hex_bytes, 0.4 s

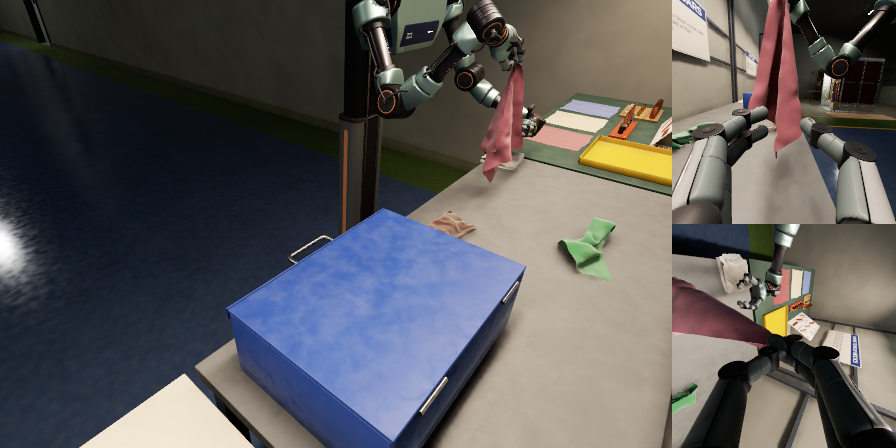R 512 204 1201, 65 47 59, 27 -88 40, 0, tips 0 -3 145, 12 -9 141, -12 2 147. L 628 458 1350, -65 -18 -74, -75 0 66, 35, tips 0 27 146, 12 -25 147, -12 -25 147. Base. Camera 1458, 0 54 84, 100 0 0

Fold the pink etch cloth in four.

80380180E7F080F73BFFF8008008008008008008008008007F37F581F800800800B91800800800800800800800800800800800800
